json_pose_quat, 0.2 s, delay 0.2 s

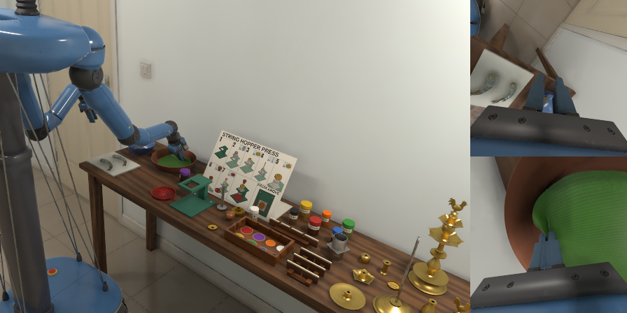R 697 -191 25, 43 -3 -90, -90 7 -43, 3. L 492 242 191, 32 2 -95, 88 36 31, 20. Base. Camera -865 -1332 965, 80 42 -43, 50 -86 9
{"right": {"position": [0.697, -0.191, 0.025], "rotation": [0.151, -0.663, 0.715, -0.162], "gripper": 0.003}, "left": {"position": [0.492, 0.242, 0.191], "rotation": [0.130, 0.557, 0.814, 0.100], "gripper": 0.020}, "base": [0.000, 0.000, 0.000]}

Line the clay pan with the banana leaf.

{"right": {"position": [0.696, -0.190, 0.023], "gripper": 0.018}}
